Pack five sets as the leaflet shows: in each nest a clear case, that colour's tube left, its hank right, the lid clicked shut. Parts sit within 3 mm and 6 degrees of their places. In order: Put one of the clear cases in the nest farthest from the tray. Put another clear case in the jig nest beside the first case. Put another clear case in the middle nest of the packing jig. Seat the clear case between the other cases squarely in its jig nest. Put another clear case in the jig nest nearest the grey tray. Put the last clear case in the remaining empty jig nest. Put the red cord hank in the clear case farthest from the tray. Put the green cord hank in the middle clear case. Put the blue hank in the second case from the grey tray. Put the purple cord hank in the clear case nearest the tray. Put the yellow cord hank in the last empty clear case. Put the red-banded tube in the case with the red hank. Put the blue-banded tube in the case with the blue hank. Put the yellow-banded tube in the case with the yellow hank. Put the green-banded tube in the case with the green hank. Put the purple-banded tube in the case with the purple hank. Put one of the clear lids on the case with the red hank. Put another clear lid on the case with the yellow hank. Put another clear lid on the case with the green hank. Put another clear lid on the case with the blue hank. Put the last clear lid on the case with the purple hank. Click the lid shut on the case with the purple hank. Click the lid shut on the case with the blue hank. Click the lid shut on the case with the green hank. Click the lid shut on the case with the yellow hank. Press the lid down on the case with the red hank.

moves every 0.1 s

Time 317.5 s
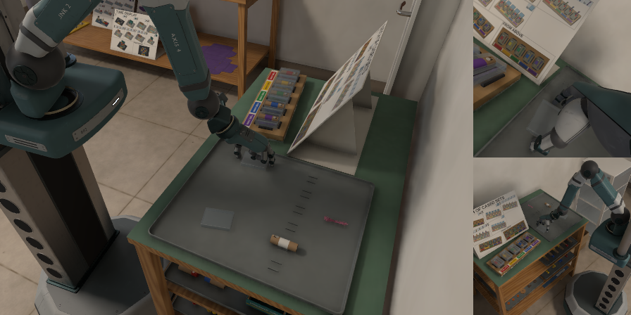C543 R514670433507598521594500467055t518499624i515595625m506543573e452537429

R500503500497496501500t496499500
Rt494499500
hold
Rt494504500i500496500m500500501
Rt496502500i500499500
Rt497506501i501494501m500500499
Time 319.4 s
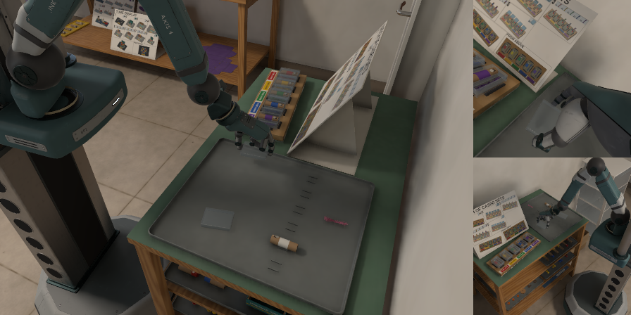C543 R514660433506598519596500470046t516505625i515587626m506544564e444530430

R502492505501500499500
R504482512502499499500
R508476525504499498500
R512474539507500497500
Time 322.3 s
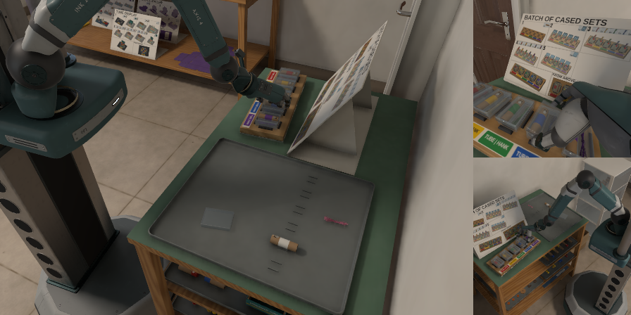C543 R531659485518583553594500467046t518505625i515587626m506545562e452540451

R501506502501500500500t499507500
R501505501
R500503500
hold
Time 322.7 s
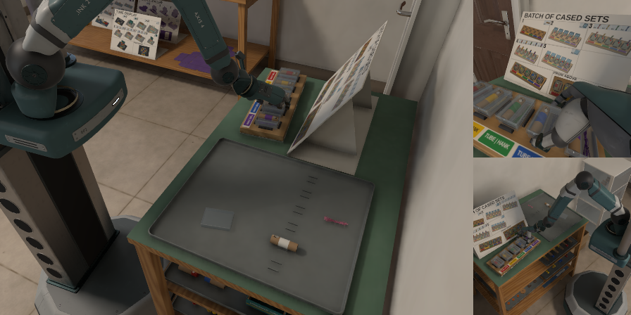C543 R531660485519583553594500467046t517505625i515587626m506545562e453541452

hold
Rt500506500i500494500
Rt500502500i500498500
Rt500499500i500501500
Rt500497500i500503500
hold
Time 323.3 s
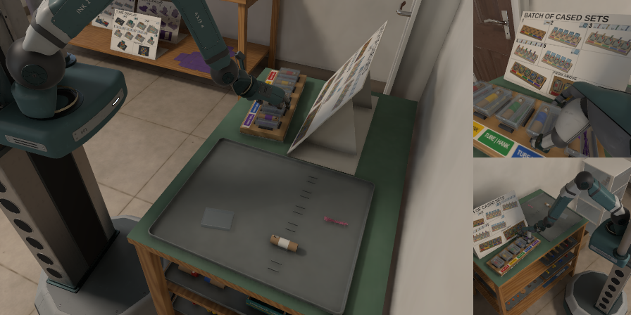C543 R531661485519583553594500467050t517502625i515590626m506545562e453541452

hold
R500499500t499499500i500502500m500499504
R500490499m500498507
R499479496500500500500t499499500m500498507
R492476480497500499500t499499500i500501500m500499507
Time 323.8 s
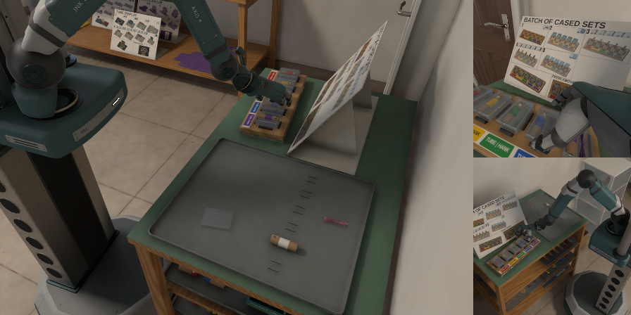C543 R531655484519583553594500466051t516502625i515592626m506543570e451539451

R483481461493500499500t499497500i500503500m500500505
R478487447488499500500
R475491440485497500500
R474494438483496501500
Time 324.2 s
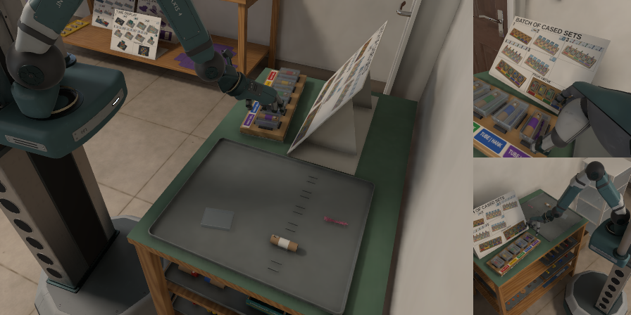C543 R521650462519590538595493469055t515499625i515594626m506543574e443530442

R474496437483496502500m500500501
R475498437483496503500
R475500436482496503500
R475502436482496504500
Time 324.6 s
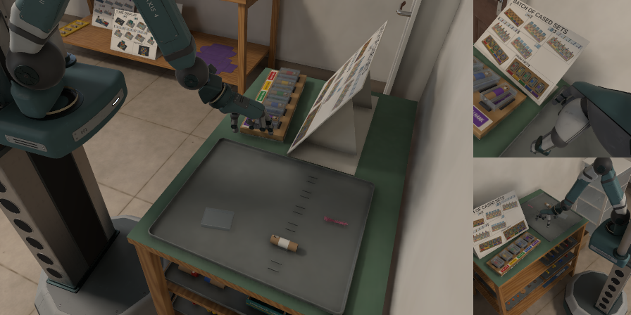C543 R511650437515598517597490476055t515499625i515594626m506543574e436524433

R474503435483497505500
R475505435484497506500
R475507435484497507500
R475510435485498507500
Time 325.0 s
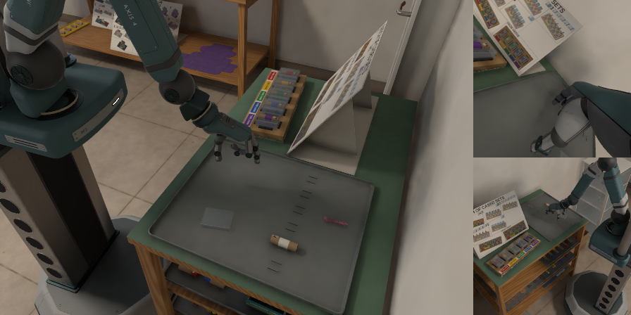C543 R501652411506600495598493482055t515499625i515594626m506543574e432522424

R475512435486499507500
R476515439488500507500
R479517446491501506500
R484516460494502505500
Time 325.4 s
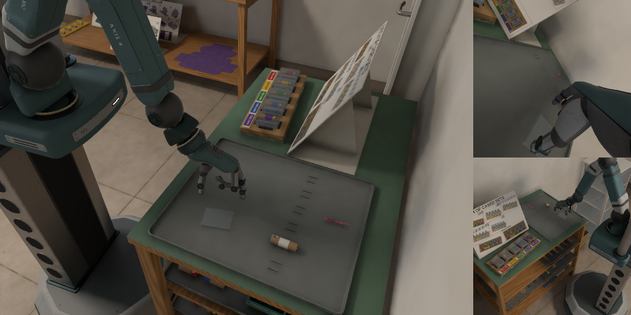C543 R492658389498598481598499483055t515499625i515594626m506543574e433524415

R490512474497502503500
R494508485
R497504491499501500500
R498502495
